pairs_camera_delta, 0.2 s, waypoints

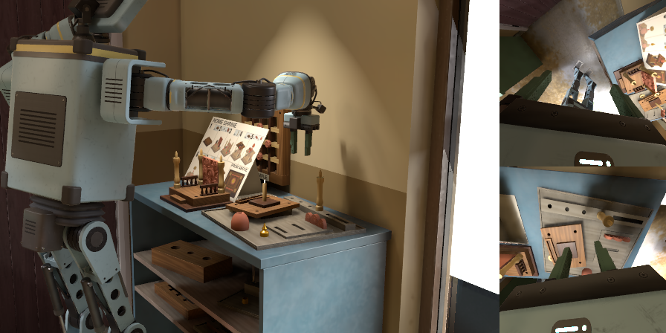R 167 -51 2107, -1 98 21, 76 14 -64, 43. L -548 -321 2401, 0 98 21, 99 4 -16, 110. Base. Camera 610, 0 -98 -21

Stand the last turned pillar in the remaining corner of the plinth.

R: position x=+41 y=+6 z=-19 rotation rx=-0.2 ry=-2.2 rz=-0.9 | L: position x=+0 y=-1 z=-1 | base forward=+0 left=+0 turn_left=+0.0
